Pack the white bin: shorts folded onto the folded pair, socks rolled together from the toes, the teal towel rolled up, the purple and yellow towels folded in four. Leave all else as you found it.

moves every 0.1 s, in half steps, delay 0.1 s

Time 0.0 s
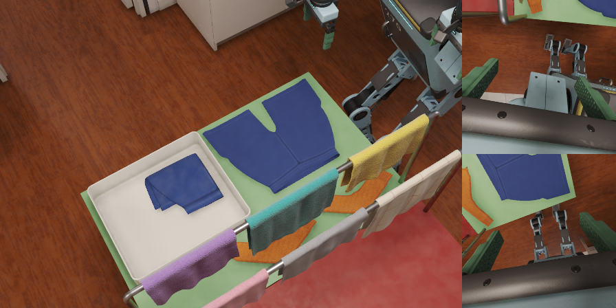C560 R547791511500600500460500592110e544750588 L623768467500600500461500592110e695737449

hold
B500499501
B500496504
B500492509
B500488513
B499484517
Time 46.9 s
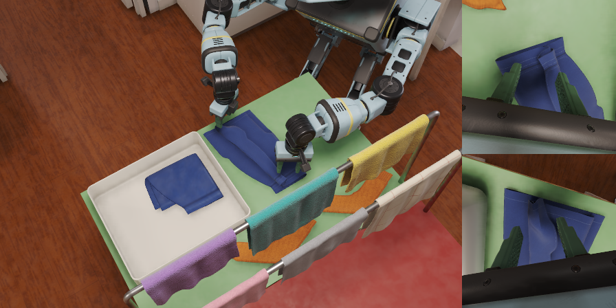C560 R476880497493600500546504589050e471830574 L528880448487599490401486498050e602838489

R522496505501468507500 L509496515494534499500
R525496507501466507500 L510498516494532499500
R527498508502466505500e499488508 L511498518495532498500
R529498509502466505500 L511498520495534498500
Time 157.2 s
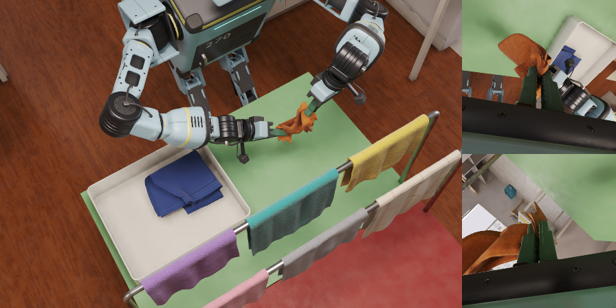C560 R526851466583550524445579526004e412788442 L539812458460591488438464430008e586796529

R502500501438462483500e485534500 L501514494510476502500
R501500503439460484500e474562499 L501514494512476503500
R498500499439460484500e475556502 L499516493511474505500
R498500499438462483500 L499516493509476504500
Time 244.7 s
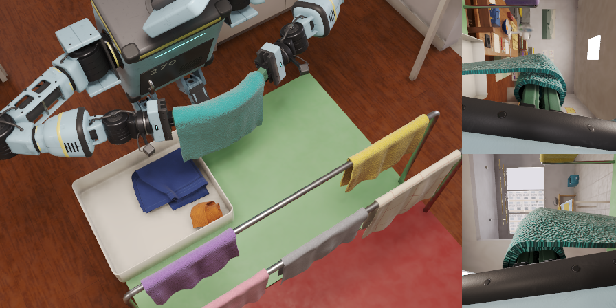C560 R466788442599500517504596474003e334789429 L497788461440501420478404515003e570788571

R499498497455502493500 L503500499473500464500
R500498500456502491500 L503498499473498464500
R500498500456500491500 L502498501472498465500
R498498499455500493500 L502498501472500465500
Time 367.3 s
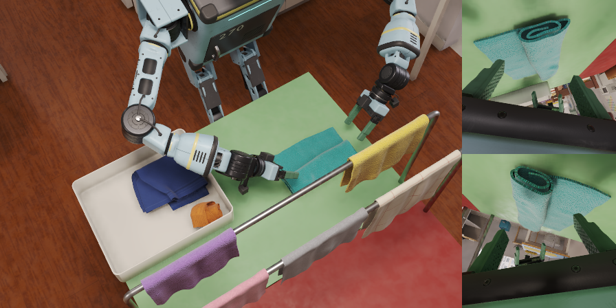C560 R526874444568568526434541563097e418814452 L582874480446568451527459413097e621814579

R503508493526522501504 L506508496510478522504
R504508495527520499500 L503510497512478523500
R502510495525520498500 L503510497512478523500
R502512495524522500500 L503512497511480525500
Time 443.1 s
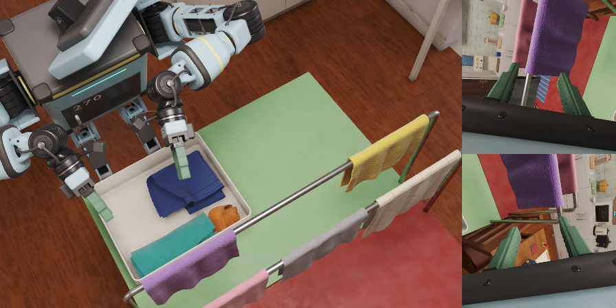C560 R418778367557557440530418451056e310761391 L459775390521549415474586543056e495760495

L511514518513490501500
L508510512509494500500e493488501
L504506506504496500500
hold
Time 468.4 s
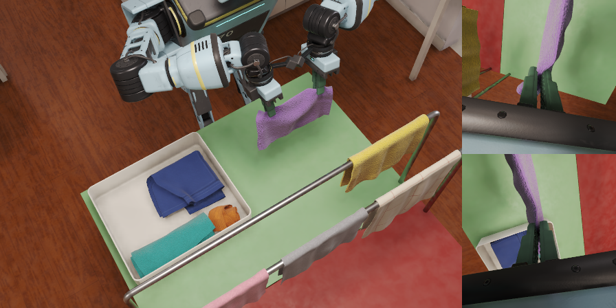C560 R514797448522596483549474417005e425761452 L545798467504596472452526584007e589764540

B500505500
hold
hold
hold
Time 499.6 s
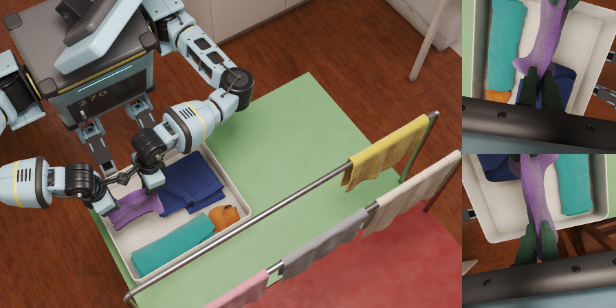C560 R404839399520597511551500414008e316776391 L423839411480597488448500585009e488800470

R502536477 L504536477
R501538478500500500500 L503538479
R500540480e506514496 L502540481
R500542485 L500542485
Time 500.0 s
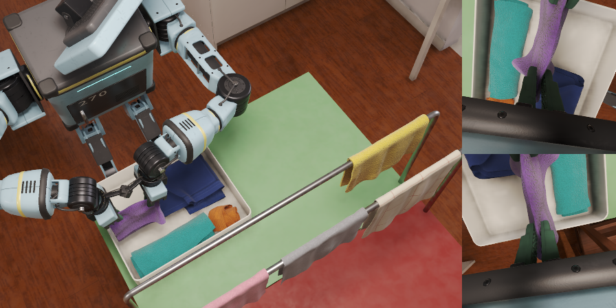C560 R404847394520597512552500414008e317781389 L423847405480597489448499585009e485805468

R499540488 L500542491
R500542491 L501542494
R499544493 L501544494
R498544495 L500544496e496514500
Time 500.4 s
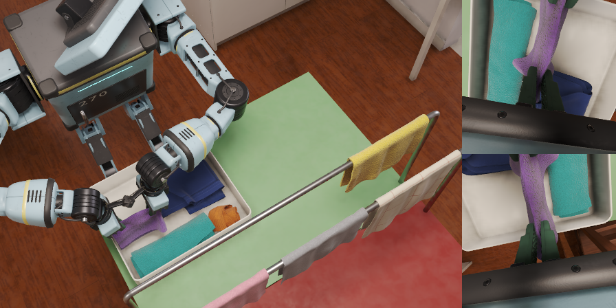C560 R404856391520597512552500414008e318785388 L423856403480597488448500585009e484810468

R500542496 L501544498501502498500
R499544497 L501544498
R498542499 L500542500498502499500
R491534511498500499500e500504500 L492532512496502498500
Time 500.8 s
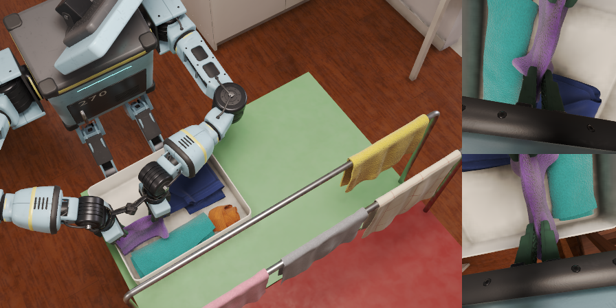C560 R404866390520597512552500414008e319790388 L423866402481597489448499586009e483814468

R482526525496500498500e488500501 L484524526496500498500
R479518532495502498500 L481520533495500498500
R478518534495502498500 L480520535495502496500
R479518532 L481516533497502497500
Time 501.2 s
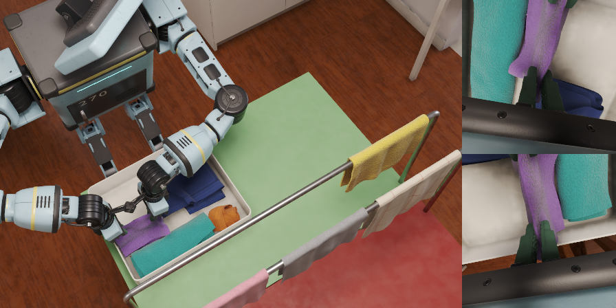C560 R401872395521597510552497414008e317792388 L420873406482597486448503585009e484818470

R480520530496500498500 L482518531497502497500
R485516524496500498500 L486516527496500498500
R489512519496502498500 L491512520496500498500
R493506510 L496506509
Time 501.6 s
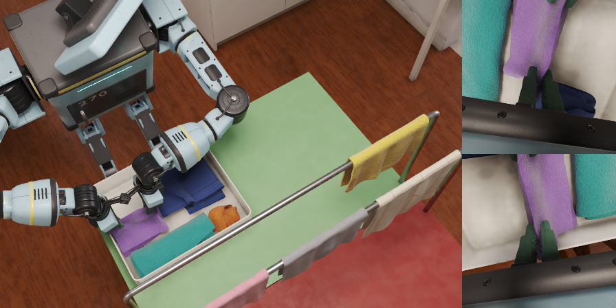C560 R397876401523597507552494415008e314793388 L416876413484597483448506585009e485820471

L499500502
hold
hold
hold
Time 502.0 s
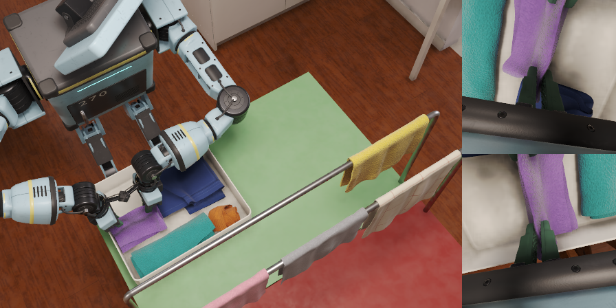C560 R397877403523597506551493414008e313794388 L416877414484597483449507585009e485821471

hold
hold
R496506505 L498506505
R491514509497500501500 L495514511
R489522515 L490522517497502497500
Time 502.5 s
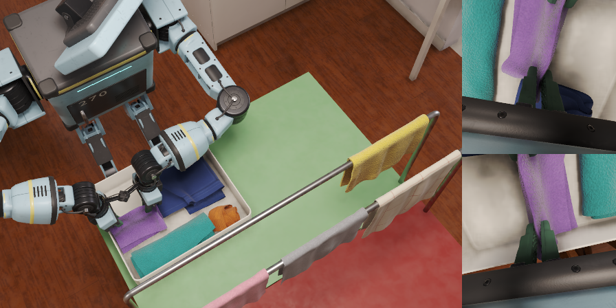C560 R396878404523597506551493414008e313794388 L415878415484597483449507585009e485821471

R487526520496500498500 L488526521495502496500
R483528523495500498500 L487528525
R483526523e496510500 L487526525496500498500e500510504
R483526523496502498500e497512501 L487526525495500498500
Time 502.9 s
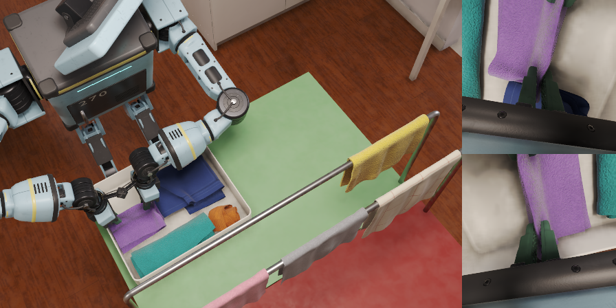C560 R393884408524597503552490415008e312797388 L412884420485597481449509586009e484824472

R483528523 L487526525
R482528525496500498500 L486526527497500497500
R484524526495500498500 L486524527495500496500
R487520520 L489520524
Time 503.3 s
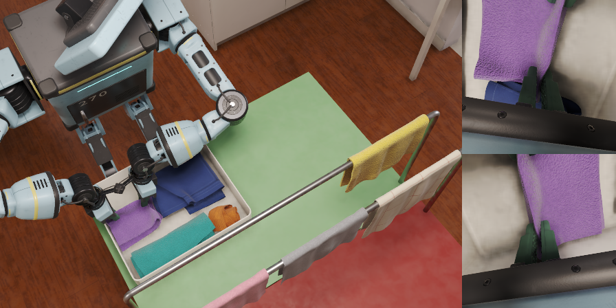C560 R390889414526597501551488415008e311800388 L409889425487597478449513585009e484827473

R489514515 L493516516
R493508506
hold
L501504503
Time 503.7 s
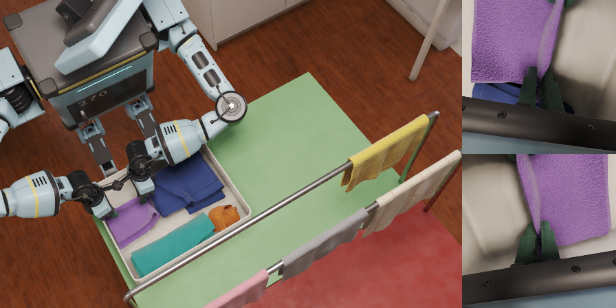C560 R388892416526596500551486415008e310803389 L408891428487596476449514585009e483830474

R497502501
R497502501499500502508 L501504503501502498510
R494502504 L499504506501502498507
R492500507499500502514 L496502509501500498512
R492496512 L492498512
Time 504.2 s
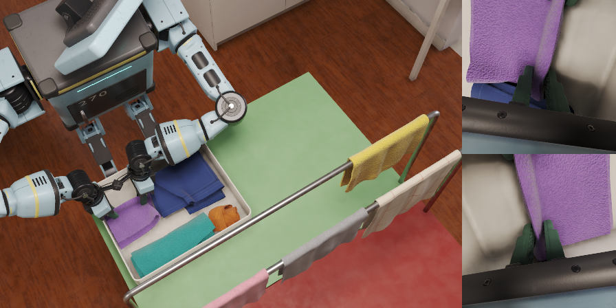C560 R388892417526597500551486415016e310803389 L408892428488596476450515585017e483830474

R493494515500500500505 L492496514502500501509
R490494517 L490496517
R489496519 L487496520
R486498522 L483496523
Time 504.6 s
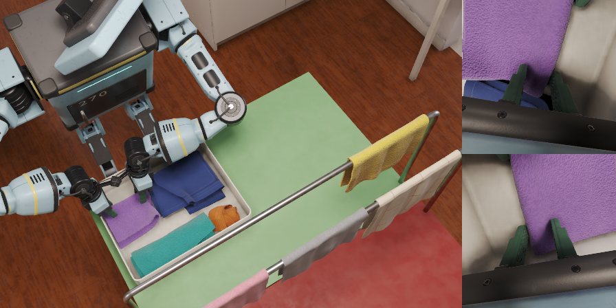C560 R386891420526597500551486415034e309804389 L406891431488597477450514585034e483830474

R484496526 L484496526
R487488525 L487488525
R489482519 L487482518
R494488513 L493486510
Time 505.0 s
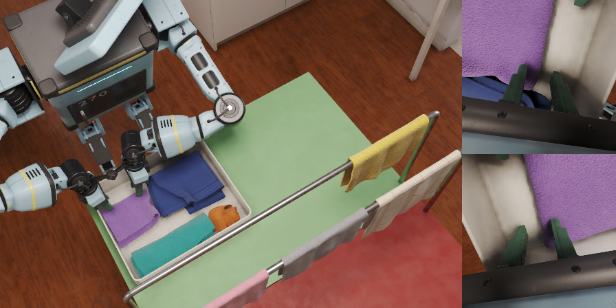C560 R383889425526597500551486415034e307805390 L403890437488597477450514585034e482831474

hold
R500500500
hold
R500496500e503492499 L500496500500500500503
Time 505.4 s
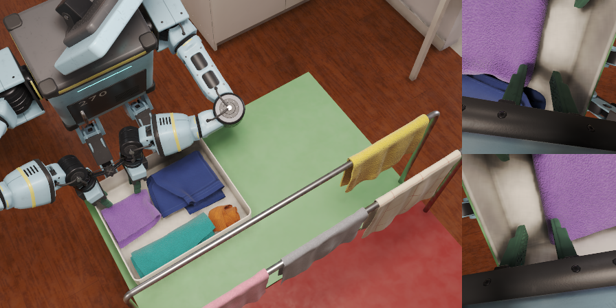C560 R382888426525597500551486415034e307804390 L402888438488597477450514585034e482831473

R501484498502500501500e503480499 L500482500502500501500
R502466496503500503504 L503466499504500500500
R503446493504502506500 L511446496506498501500e509462489
R505430489506502507504 L516430494508498501506
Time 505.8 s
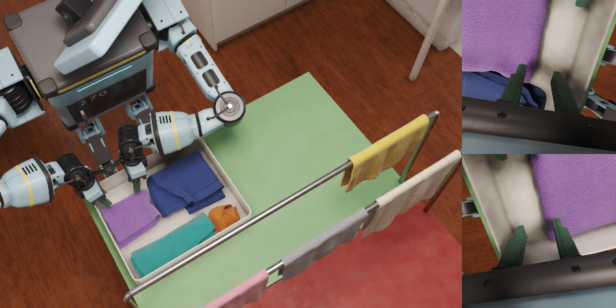C560 R382882426524597501551488415038e307800389 L402883438488597480450512586037e482828473

R508424486506500507500 L521422492511498500500
R513426482505500509504 L525424489509500500504
R516430474503500508500 L533430484508500497500
R520434470501500507504e515454505 L539434480508500497503
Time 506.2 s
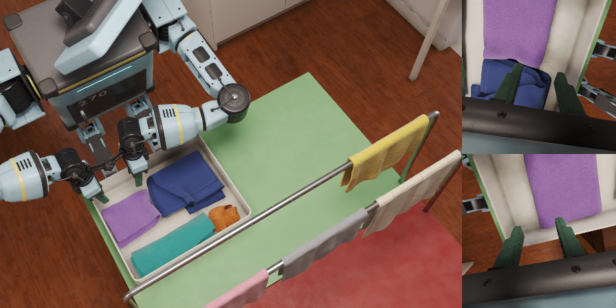C560 R384866422518598504551494414046e306790390 L407866436488598486449506586047e485818471

R524436467501500507500e520452505 L544438476508500497500
R527438464501500507503e523462504 L546440475508500497504
R526440461501500507500 L547440473508498497500
R526444461501500507500 L546444475505498498500
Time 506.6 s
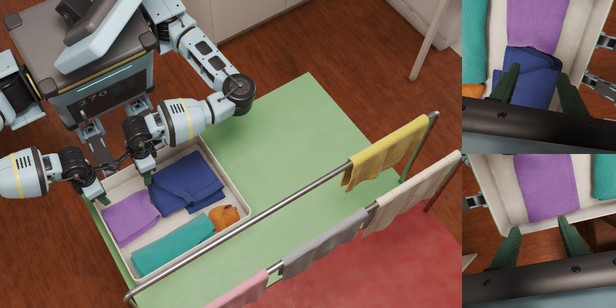C560 R390852414513599505551498414053e309780391 L417852431490599491449502586054e489809472

R523456469 L538456480503500497500
R516468479500500504500 L527468484503500499500
R508482488 L513482491
hold
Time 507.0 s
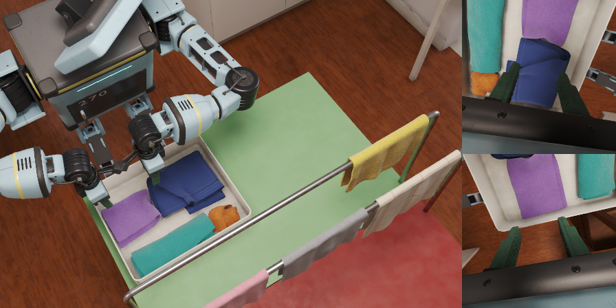C560 R394843408509599505551500414053e313776391 L424843427491599494449500586054e491803473

hold
hold
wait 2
B500502500
B500505500
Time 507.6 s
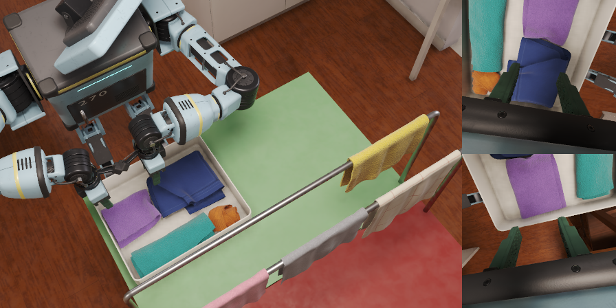C560 R394842408509599505551500414053e314775391 L425842427491599494449500586054e491802473

B500508500
B500512500
L502500501 B500515500
B501518500
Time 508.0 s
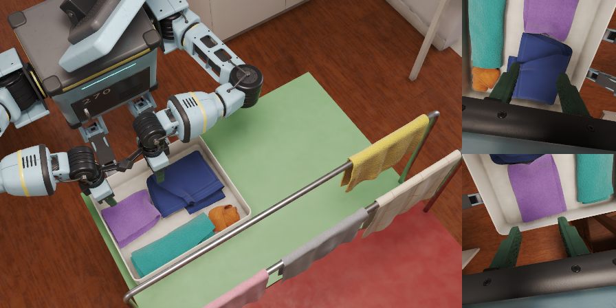C560 R397843410509599505551500414053e316775393 L428843429491599494449500586054e494802475

B501521500
B501524500
B500527499
B500529499
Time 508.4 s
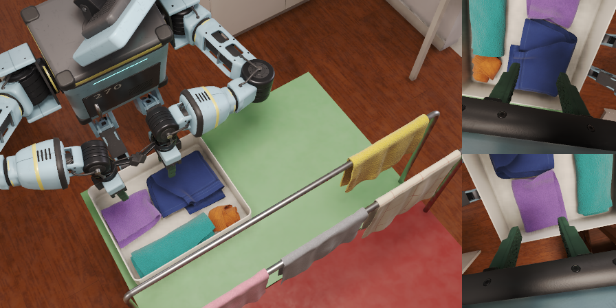C560 R406843415509599505551500414053e324775397 L437843433491599494449500586054e502802479

B501531500
B501533500
B501535500
B501536500
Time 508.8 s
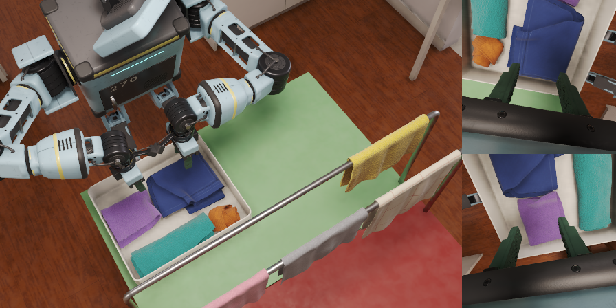C560 R418843422509599505551500414053e336775404 L449843440491599494449500586054e514802486

B500537500
B500538499
B501538499
B501538500
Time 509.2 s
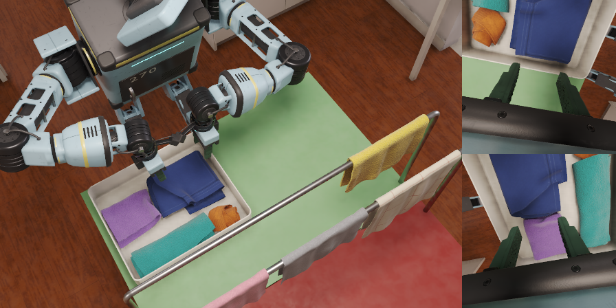C560 R432842430509599505551500414053e350775413 L463842449491599494449500586054e529802494

B501538500
B501537500
B501536500
B501535500
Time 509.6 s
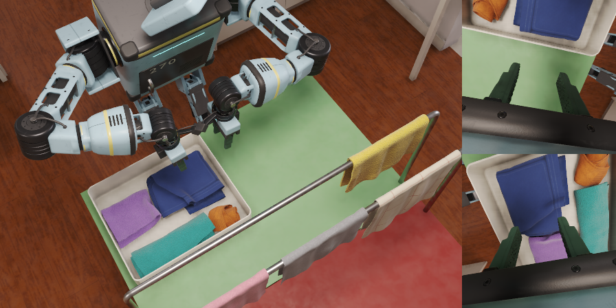C560 R447842439509599505551500414053e365775421 L478842457491599494449500586054e543802502

B501534499
B500533499
B500530500
B500528500
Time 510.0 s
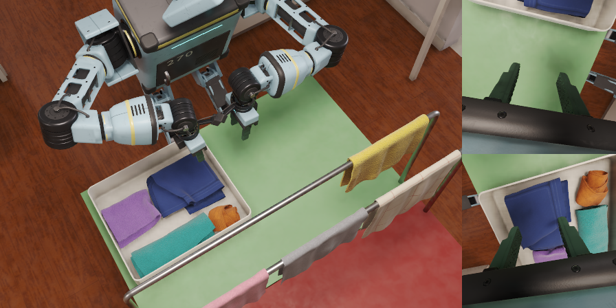C560 R460843446509599505551500414053e378775428 L491843464491599494449500586054e556802510

B501525500
B501522500
B501519500
B500517500
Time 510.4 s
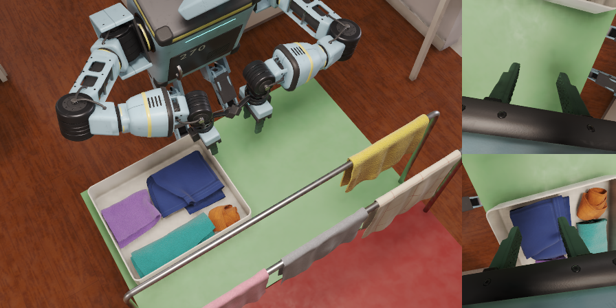C560 R470843451509599505551500414053e388775434 L500843469491599494449500586054e566802515

B500514500
B500510500
B500506499
hold
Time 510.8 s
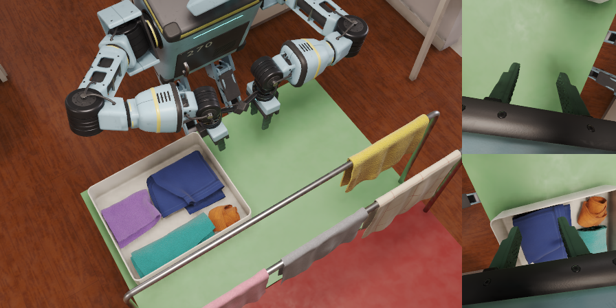C560 R474842454509599505551500414053e393775437 L505842472491599494449500586054e572802518

B500501500
hold
B500502500
B500503500
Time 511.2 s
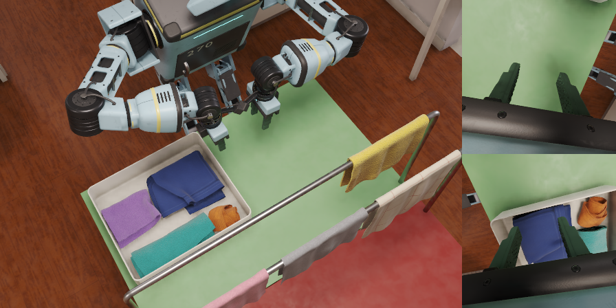C560 R474843454509599505551500414053e394775437 L505842472491599494449500586054e572802518

B500504500
B500505500
B500506500
B500507500
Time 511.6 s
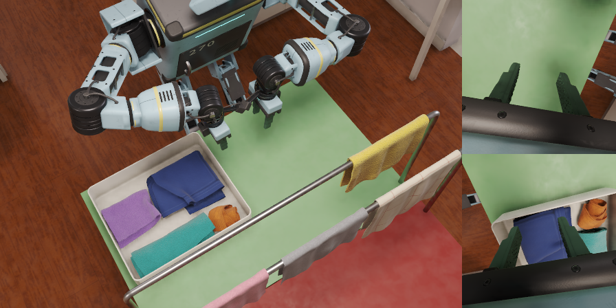C560 R476843455509599505551500414053e395775438 L507842473491599494449500586054e574802519

B500507500
B501507500
B501508500
B500509500
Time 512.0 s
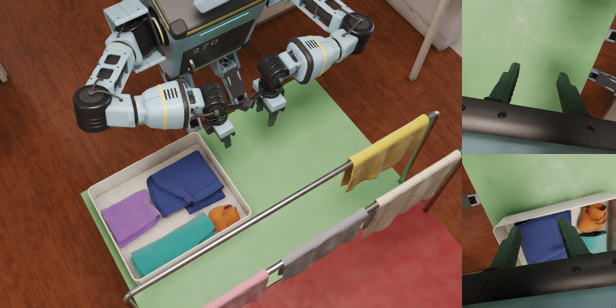C560 R479842456509599505551500414053e398775440 L510842475491599494449500586054e576802521

B500510500
B500510500
B500510500
B500510500
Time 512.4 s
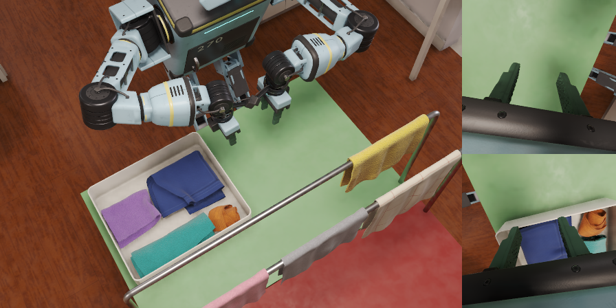C560 R483842459509599505551500414053e402775442 L513842477491599494449500586054e580802523

B500510500
B500510500
B500511500
B501511500
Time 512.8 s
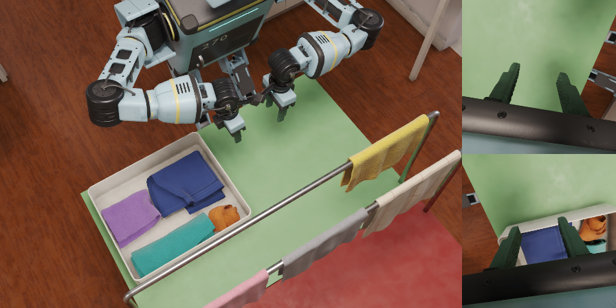C560 R486842461509599505551500414053e405775444 L517842479491599494449500586054e584802525

B501510500
B500510500
B500510499
B500509499
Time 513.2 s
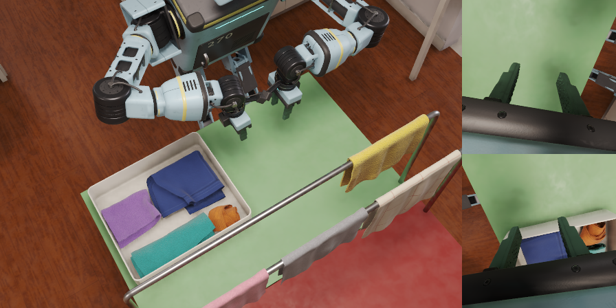C560 R491843463509599505551500414053e410775446 L521843481491599494449500586054e588802527

B500509500
B500509500
B500508500
B500507500
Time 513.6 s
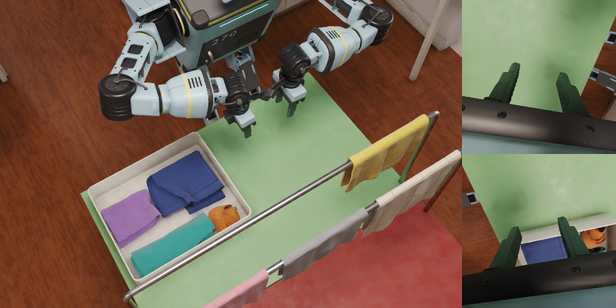C560 R494843465509599505551500414053e413775448 L525843483491599494449500586054e592802529

B500506500
B500506500
B500505500
B501504500
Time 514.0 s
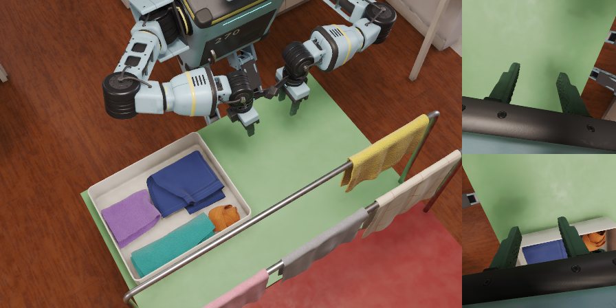C560 R496843466509599505551500414053e415775450 L527843485491599494449500586054e594802531

B501503500
B500502500
hold
hold
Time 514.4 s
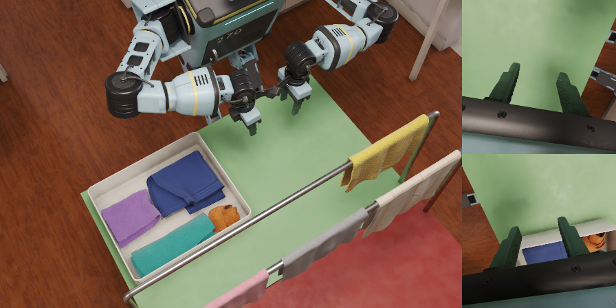C560 R497843467509599505551500414053e417775450 L528843485491599494449500586054e595802531

hold
hold
hold
hold
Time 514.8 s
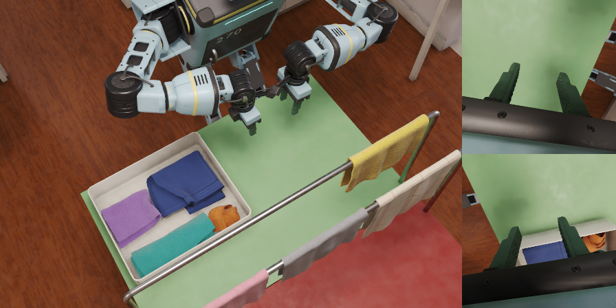C560 R497843467509599505551500414053e417775450 L528843485491599494449500586054e595802531

hold
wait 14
R513488499495500496500 L513488499495500498500
R529474500490500493500 L529474500489500495500
R545460498485498489500 L545458498483500494500
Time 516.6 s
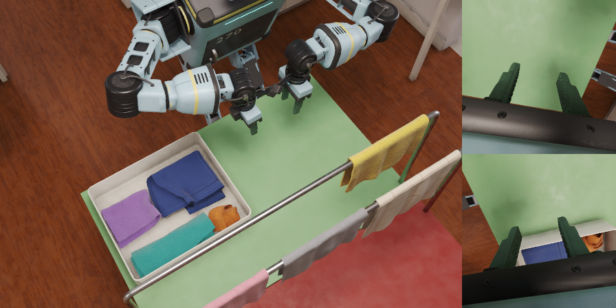C560 R499841467511599503551497414053e417775451 L530841485492599491449504586054e596802532

R557450495482498486500 L557448495479500493500
R561442492481500485500 L561442492478502490500
R561440490480500482500e530462511 L559440491476502489500
R559438487480498482500e527460514 L556438488476500489500
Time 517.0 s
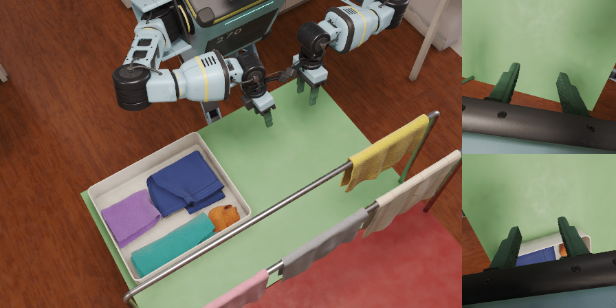C560 R511829466522597490550480416053e424769452 L542829484498597476451520585054e603796539

R555438485479498484500 L553436484476500489500
R554436483479498484500 L553436480476500489500
R551436479479500484500 L552434477476500489500
R549432474478500486500 L548432476477500488500
